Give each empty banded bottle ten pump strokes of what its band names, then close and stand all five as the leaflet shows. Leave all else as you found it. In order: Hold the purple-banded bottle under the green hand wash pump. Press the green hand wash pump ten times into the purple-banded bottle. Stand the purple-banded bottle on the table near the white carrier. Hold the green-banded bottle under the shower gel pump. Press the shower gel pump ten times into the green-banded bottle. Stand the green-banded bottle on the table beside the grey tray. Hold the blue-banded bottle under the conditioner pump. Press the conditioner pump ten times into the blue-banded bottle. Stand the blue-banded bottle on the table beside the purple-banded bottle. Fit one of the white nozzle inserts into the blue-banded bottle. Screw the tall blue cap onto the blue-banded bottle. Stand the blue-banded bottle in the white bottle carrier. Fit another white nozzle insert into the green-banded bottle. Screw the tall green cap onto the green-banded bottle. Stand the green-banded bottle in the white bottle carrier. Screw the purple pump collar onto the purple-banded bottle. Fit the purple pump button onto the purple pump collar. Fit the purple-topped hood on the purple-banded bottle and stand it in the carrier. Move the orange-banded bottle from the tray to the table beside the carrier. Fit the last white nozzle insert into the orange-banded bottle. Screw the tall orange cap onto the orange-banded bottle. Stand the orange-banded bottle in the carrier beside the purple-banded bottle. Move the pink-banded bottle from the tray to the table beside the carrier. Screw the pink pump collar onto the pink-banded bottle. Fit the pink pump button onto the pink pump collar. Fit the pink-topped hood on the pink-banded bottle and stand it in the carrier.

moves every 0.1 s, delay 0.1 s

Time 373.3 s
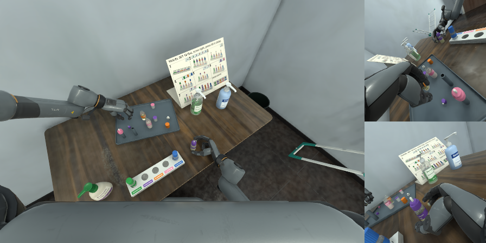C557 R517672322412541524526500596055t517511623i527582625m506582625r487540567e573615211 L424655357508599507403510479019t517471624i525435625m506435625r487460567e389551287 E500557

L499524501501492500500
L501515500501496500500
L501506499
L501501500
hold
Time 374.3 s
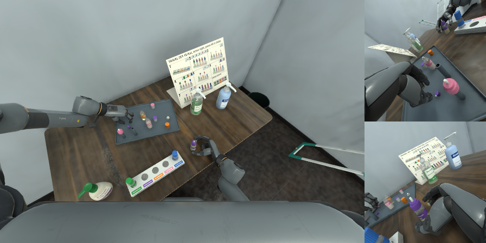C557 R517672322412541524526500596055t517511623i527582625m506582625r487540567e573615211 L422665357508599508406510467019t517471624i525435625m506435625r487460567e389558287 E500557

L500500499500500500500
hold
L500500500
L500501500
L500505497500502500500
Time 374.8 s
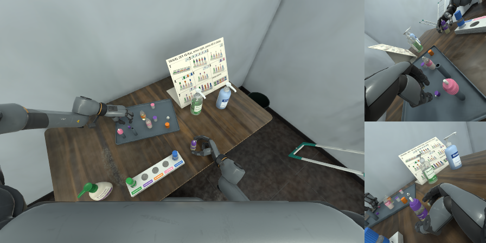C557 R517672322412541524526500596055t517511623i527582625m506582625r487540567e573615211 L422665357508599508406510467019t517471624i525435625m506435625r487460567e389558286 E500557

L500510494500504500500e504505503
L500516493500505500500e507509506
L499519495500506500500e509514505
L500517497e507516503
L500511499
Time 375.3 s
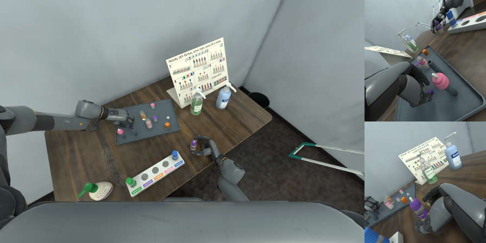C557 R517672322412541524526500596055t517511623i527582625m506582625r487540567e573615211 L422672355509599508404510474019t517471624i525435625m506435625r487460567e392563288 E500557

L500506500
hold
hold
L500501500t500496500i500503500m500503500
Lt500494500i500505500m500505500
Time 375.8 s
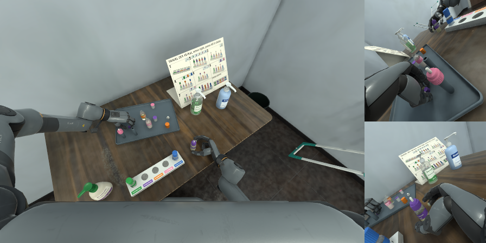C557 R517672322412541524526500596055t517511623i527582625m506582625r487540567e573615211 L422674355509599508404510475019t517471624i525435625m506435625r487460567e393566289 E500557

Lt500493500i499506500m500505500
Lt500494500i499506500m500505500
Lt500494500i499506500m500505500
Lt500499500m500506500
Lt501495498i500503499m500502499
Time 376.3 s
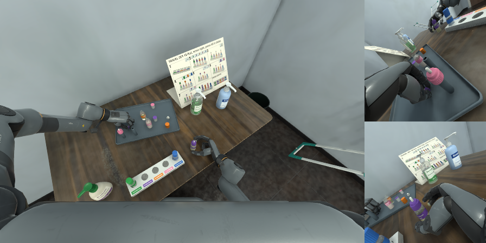C557 R517672322412541524526500596055t517511623i527582625m506582625r487540567e573615211 L422674355508599508404510475006t517464625i524442625m506442625r487460567e393566289 E500557

Lt501489496i500504498m500503498r500500498
Lt502484494i500506497m500504496r500500497
Lm500505497r500500497
Li499507497m500506497r500500497
Lt501487496r500500497
